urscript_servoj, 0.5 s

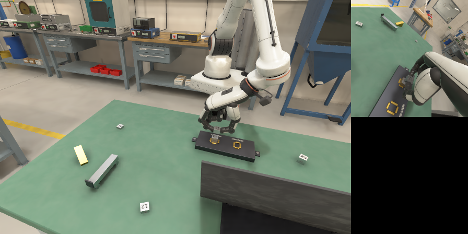R joints -40 28 105 -58 80 110, 517 224 65, -2 1 -100, 30 -95 -1, 8, tips 25 44 154, 25 85 156, 9 63 90, -14 60 80, -31 59 73. Torso joints 582. Base. Camera 1060 418 494, -68 -49 -55, -59 81 1
servoj([-0.7068, 0.4961, 1.8394, -1.0199, 1.3916, 1.9243])
rq_move(239)
set_thumb([0.025, 0.044, 0.154])
set_index([0.025, 0.085, 0.156])
set_middle([0.009, 0.063, 0.090])
set_ring([-0.014, 0.060, 0.080])
set_little([-0.031, 0.059, 0.073])
set_torso([0.582])
set_base([0.000, 0.000, 0.0000])

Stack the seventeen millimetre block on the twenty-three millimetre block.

servoj([-0.7086, 0.5123, 1.8512, -1.0240, 1.3518, 1.9696])
rq_move(255)
set_thumb([0.025, 0.051, 0.152])
set_index([0.026, 0.078, 0.153])
set_little([-0.030, 0.059, 0.073])
set_base([0.000, 0.000, -0.0005])
